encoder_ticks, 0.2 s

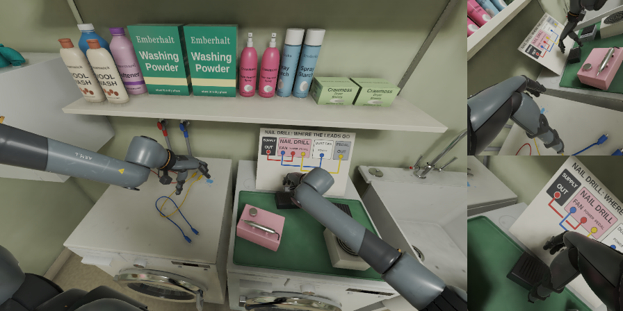R joints 39 32 -54 87 27 -56 41, 643 -60 89, 0 1 -100, 94 33 0, 89, tips 17 -6 124, 28 99 125, 6 100 124, -17 100 121. L joints -31 129 -2 130 41 -5 65, 472 291 217, 0 1 -100, -88 47 0, 96, tips 17 13 122, 29 -106 123, 6 -107 125, -18 -107 121. Torso joints 791. Base. Camera 130 26 703, 71 23 -66, 31 -95 0
2495,2409,1429,3034,2359,1414,2509,89,17,-6,124,28,99,125,6,100,124,-17,100,121,1690,3517,2020,3524,2510,1988,2786,96,17,13,122,29,-106,123,6,-107,125,-18,-107,121,791,0,0,2048

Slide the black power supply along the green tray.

2491,2404,1425,3023,2353,1425,2509,89,17,-6,124,28,99,125,6,99,124,-18,100,121,1690,3517,2020,3524,2510,1988,2786,96,17,13,122,29,-106,123,6,-107,125,-18,-107,121,791,0,0,2048
